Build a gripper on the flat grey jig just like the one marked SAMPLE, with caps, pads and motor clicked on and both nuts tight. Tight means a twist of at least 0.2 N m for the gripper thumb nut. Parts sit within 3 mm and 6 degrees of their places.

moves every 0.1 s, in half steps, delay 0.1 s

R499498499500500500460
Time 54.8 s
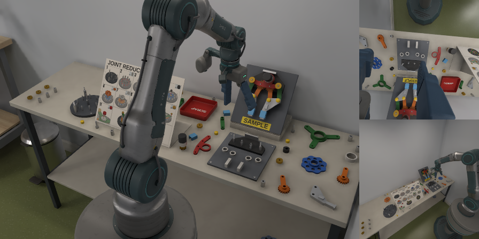C536 R535697535499600500426500567090e490585466

R496488493500500500460
R492474485500500500460
R497464476500494500461
R507462469500486500500
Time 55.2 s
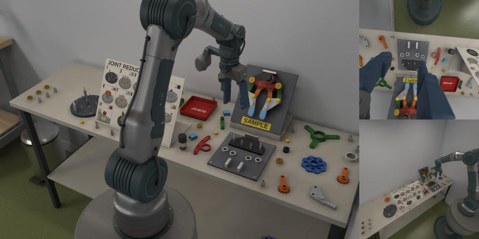C536 R534694534499600500426500567051e489584465

R531464459500472500500
R559466449500456500500
R580470439500442500500
R591474434499436498500
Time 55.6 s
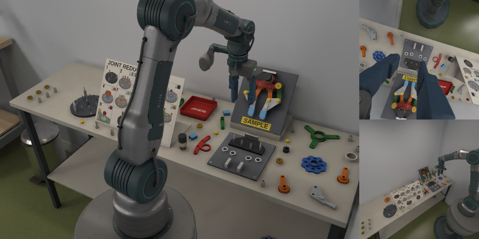C536 R542687525499600500412499547045e489581459

R593478433499434498500
R594480434497432499500
R596480436498432498500
R596482437498432498500
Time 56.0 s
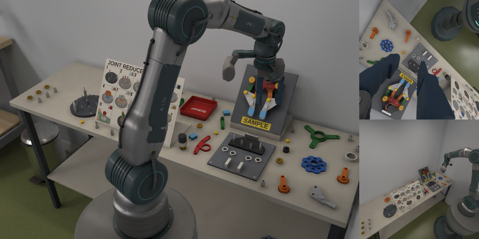C536 R562683512499600500400499501045e495582454

R594482437498432498500
R593482435498430498500
R595480437499432498500
R594480437498432499500
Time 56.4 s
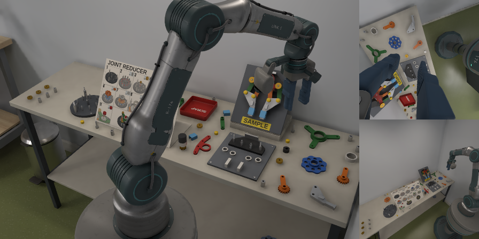C536 R581680499499600501412500453045e504585452

R588482441498436499500
R578486447498442499500
R559488460500454497500
R540490473500468497500
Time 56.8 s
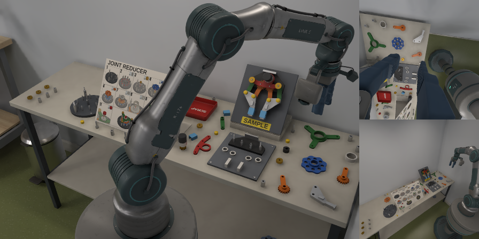C536 R600677488499600500440499420045e515590450

R520492483499482498500
hold
hold
hold
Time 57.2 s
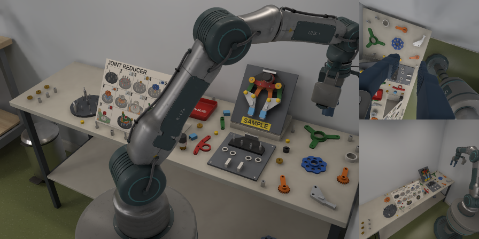C536 R604676485499600500449500414045e518592449

hold
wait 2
R494494501
hold
hold
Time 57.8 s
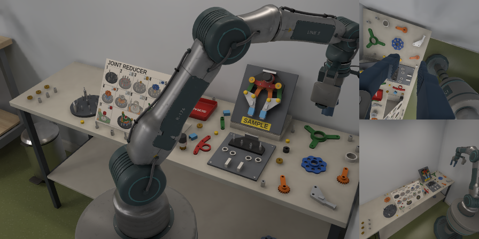C536 R604676485499600500449500414045e518591449

hold
hold
B501503500
B503510500
B506521500
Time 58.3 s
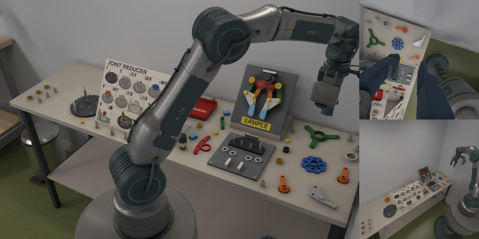C536 R603676486499600500449500414045e517592450

R493496504499500498500 B510533500
B513544500
B515553501
B517559501
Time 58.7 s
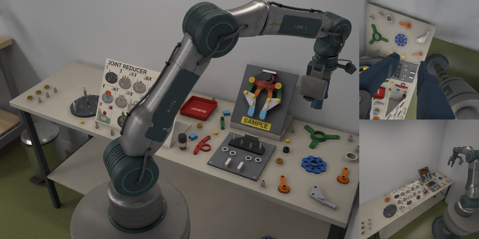C536 R595676499500600500449500414045e507591465

B518564501
B519566500
B519567501
B519564501
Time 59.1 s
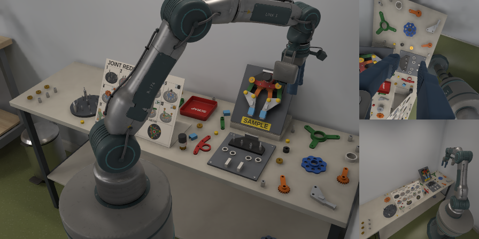C536 R582676519500600500449500414045e497591483

B517560501
B515553500
R498498497 B513545500
B510534500
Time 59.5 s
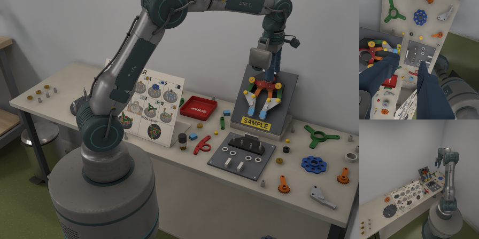C536 R567676544500600500449500414045e481591508

B507523500
B503511500
hold
hold
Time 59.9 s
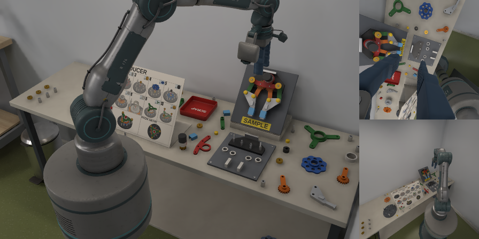C536 R563676551500600499449500414045e477591514

hold
hold
hold
hold
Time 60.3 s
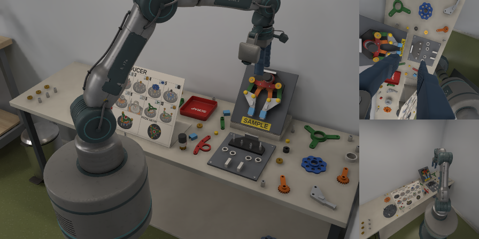C536 R563676550500600500449500414045e477591514

hold
E500501
E502514
E505541
E509570
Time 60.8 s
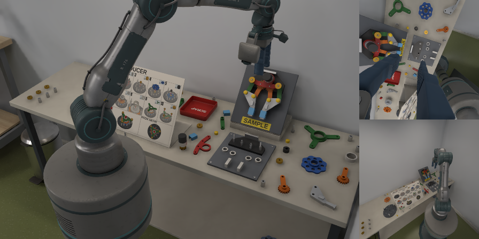C536 R563676550500600500449500414045e477591514

E512589
E512585
E508560
hold
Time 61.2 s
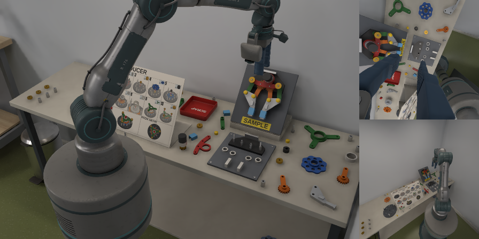C536 R563676550500600500449500414045e477591514

hold
hold
hold
hold
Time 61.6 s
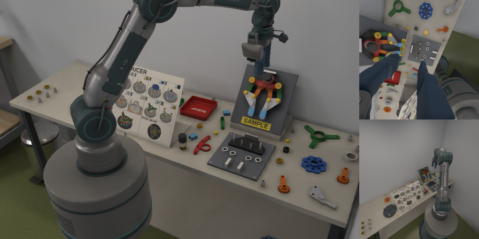C536 R563676550500600500449500414045e477591514

hold
R482498508
R464498518
R440496533
R424494544
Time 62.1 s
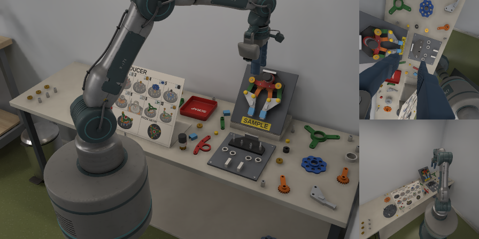C536 R559676553500600500449500414045e475590514

R405496555
R393496562
R384496567
R382496567
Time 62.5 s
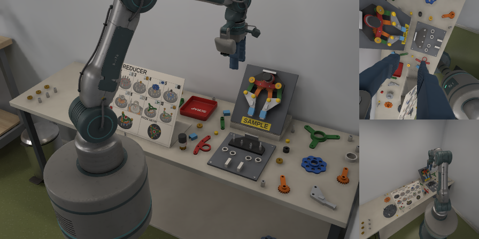C536 R540676564500600499449500414045e464584515

R383498569
R383496569
R381496570
R380498568
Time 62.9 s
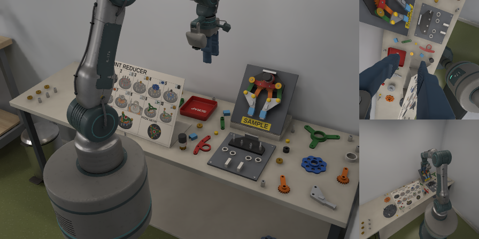C536 R513675580501600499449500414045e449579517

R382498567
R383498569
R383496569
R383496569
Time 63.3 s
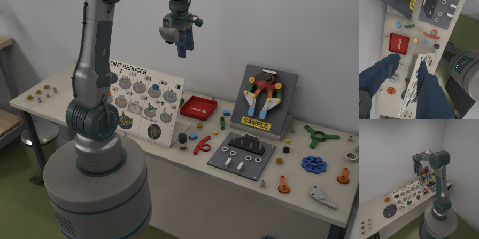C536 R492676593501600499449500414045e443578518

R383496569504500502500
R383498569
R384498568
R384498568
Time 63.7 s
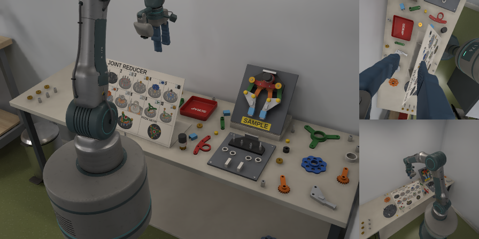C536 R468675607501600500449500414045e436579522

R383498569
R382498567
R384496568
R384496568
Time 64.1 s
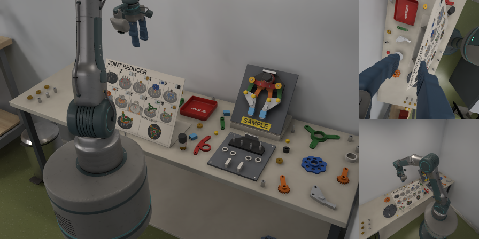C536 R441675623501600500449500414045e429582533

R384498568
R384498568
R383498566
R383498566
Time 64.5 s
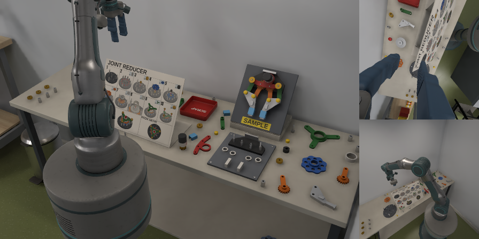C536 R420675635501600500449500414045e423586541

R387498564
R393498563
R407498555
R423498543
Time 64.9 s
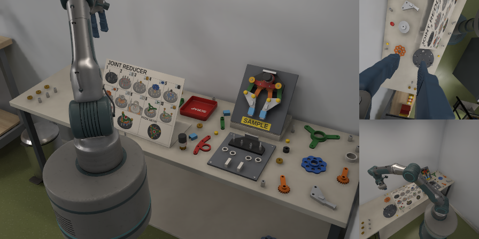C536 R397675648501600499449500414045e413595554

R447496529
R466496517
R483496507
hold
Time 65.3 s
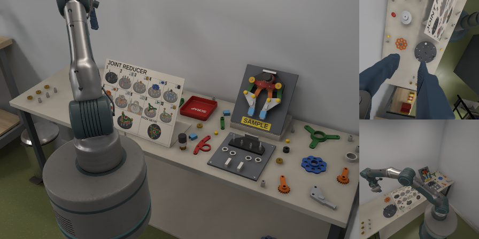C536 R387675655501600500449500414045e407604562

R501498497501500502500
hold
R500498493501500502472
R501498481500498500500
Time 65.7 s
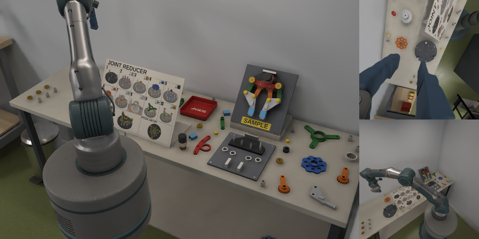C536 R387675655500600500449500414045e407604562

R502496464500496500500
R504494440500492500500
R507496418500490500500
R509496395500488500500
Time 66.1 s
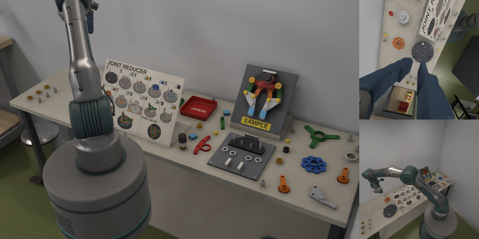C536 R387675646500600500453500412017e408598556

R509496383500486500500
R509496373500484500500
R510502372500482500500
R510520381498484501500
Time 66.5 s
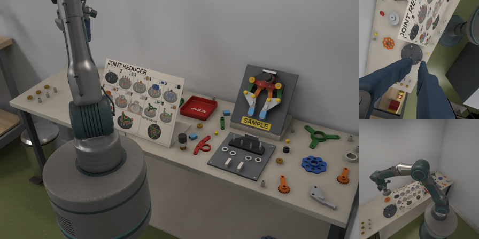C536 R389676623500600501462501407017e412584537

R509542396497486499500
R506572415497490499500
R503594434498492501500
R502608453498494501500
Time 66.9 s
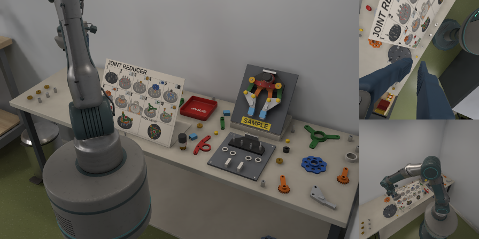C536 R391687603500600501471501404017e414578522

R502608470
R500596485500498500500
R500578492
R500556494
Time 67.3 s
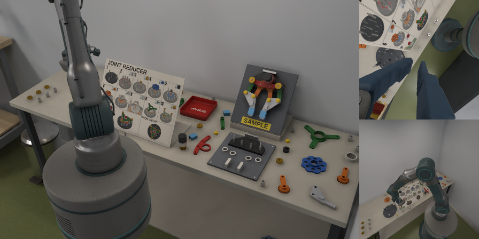C536 R391710598500600500473500404017e411582530

R501536496
R499516498
hold
hold
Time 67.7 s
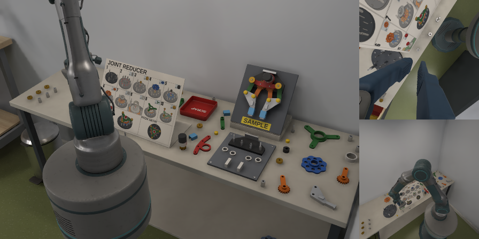C536 R391715598500600500473500404017e410583534

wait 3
R503498495
R505498495
hold
hold
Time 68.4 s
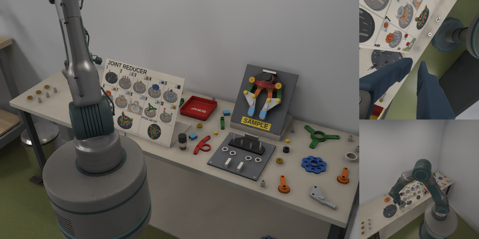C536 R392715598500600500473500404017e411583533

hold
R499500496
R499508496e499514502
R501522496e501528502
R501536498e501542502
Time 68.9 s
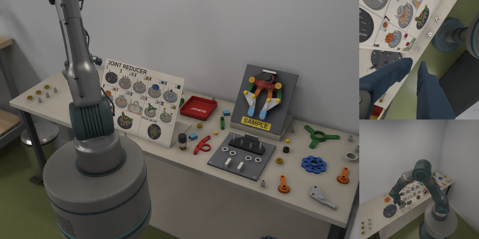C536 R392717598500600500473500404017e411584534

R501546498e500548506
R499554498e496550509
R499550496e498548507
R499542496e499546502
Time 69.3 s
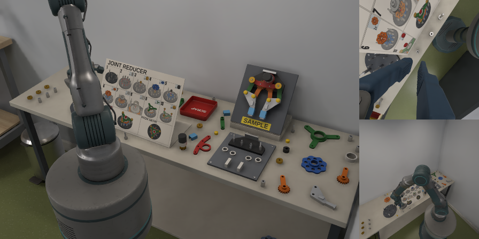C536 R392728598500600500473500404017e410593534

R501538496e500544500
R501540498e501544502
R501540498e499544502
R499540498e499544502
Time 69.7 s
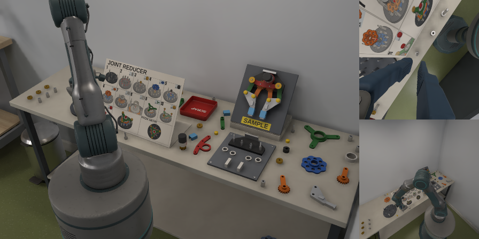C536 R392736598500600500473500404017e410602534

R499538498e501544502
R499540498e501544502
R501540498e501544502
R501540496e499544502
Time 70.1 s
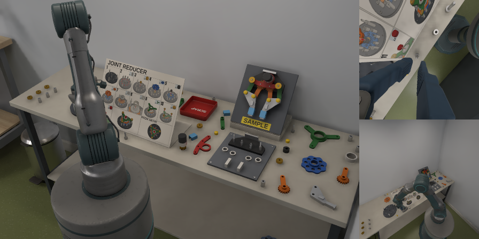C536 R392745598500600500473500404017e410611534

R501538496e500542500
R499528498e501540496
R499516498e502528493
hold
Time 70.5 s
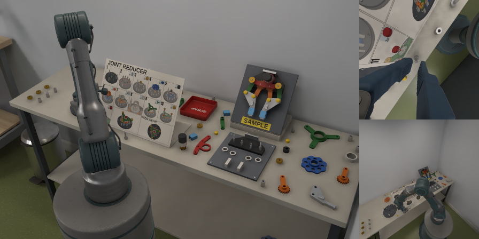C536 R392753598500600500473500404017e410619534

hold
hold
hold
hold
R502508499
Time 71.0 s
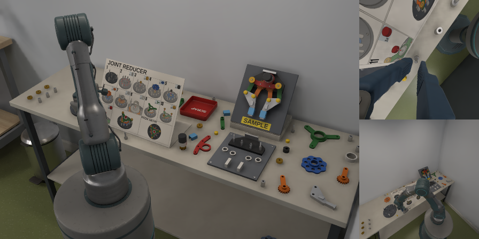C536 R392753598500600500473500404017e411620533

R503518503
R502526501
R502526499
R501530498
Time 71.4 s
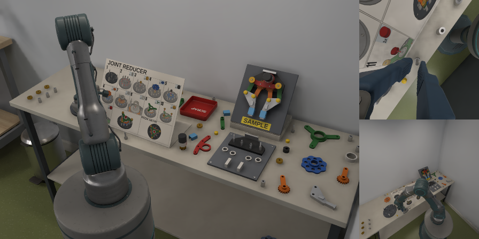C536 R392756598500600500473500404017e410622536

R501532498
R500526500
R500516500
R500506500
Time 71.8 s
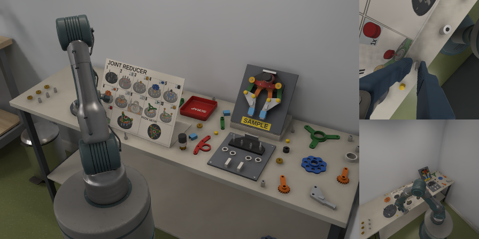C536 R392763598500600500473500404017e409624541

hold
hold
R499498496500500500483
hold
hold
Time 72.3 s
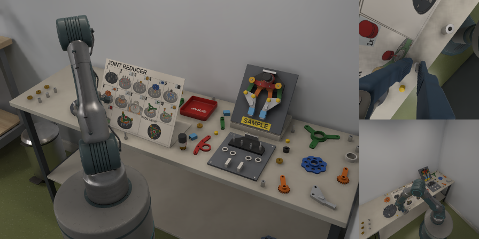C536 R392764599500600500473500404017e409625541

R501498498
hold
hold
hold
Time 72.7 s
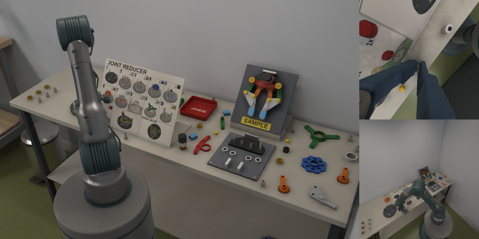C536 R392764599500600500473500404006e409625541

R499480498
R501460498
R505432495
R512418491
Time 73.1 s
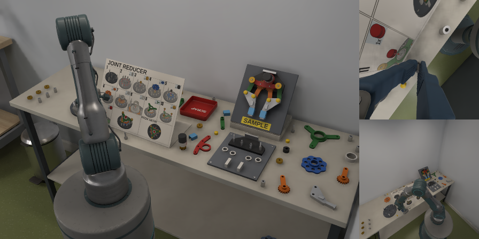C536 R392759599500600500473500404006e409624539

R528414482500498500500
R548426472
R576450459499496498500
R598472447499494498500
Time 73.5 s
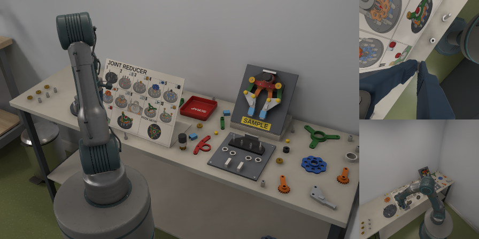C536 R399743595499600501474500403006e415617526

R612490438500494498500
R618496435500494498500
R621498435500494498500
R623498434497494497500
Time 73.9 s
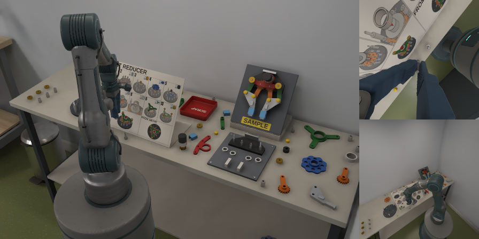C536 R425741581498600501479501402006e424612511

R624500438497494496500
R625500439499494496500
R628498442499494496500
R628498443499494496500
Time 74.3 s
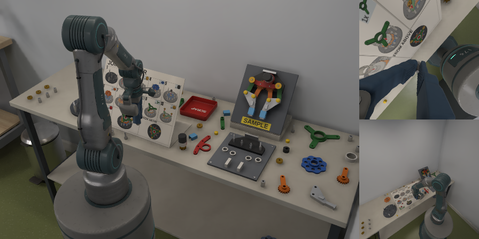C536 R447741571498600501483500401006e427611505

R629500447497494496500
R630500448497494496500
R631498452497494496500
R629498455499494496500
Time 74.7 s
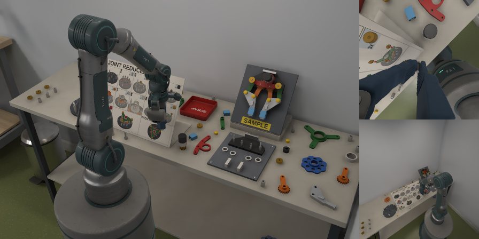C536 R473741560498600501487500401006e432612504

R632500459500494496500
R633500460498494496500
R633500463498494496500
R634500465498492496500
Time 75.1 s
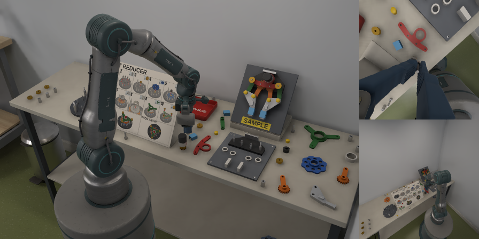C536 R503741552498600501492500400006e447615508

R634502464
R632506465500494496500
R623520468500494496500
R607538474498494496500
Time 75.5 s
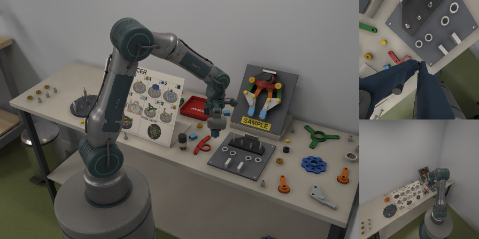C536 R527742546499600501497501400006e459619510

R576556482
R546564489500498498500
R520556496
R506540498
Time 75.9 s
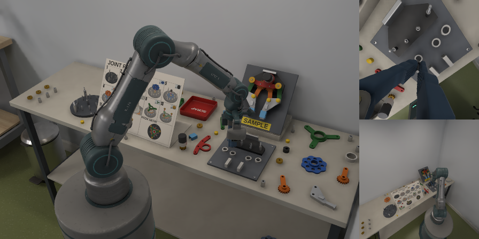C536 R541754542499600500499500400006e474627513

R500520500
hold
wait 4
R496498502
R494498502
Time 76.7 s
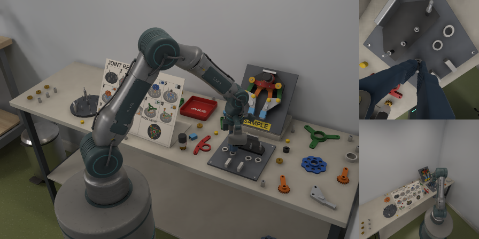C536 R542758542499600500499500400006e477629514

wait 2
R498496500
hold
R498500500
R500506498
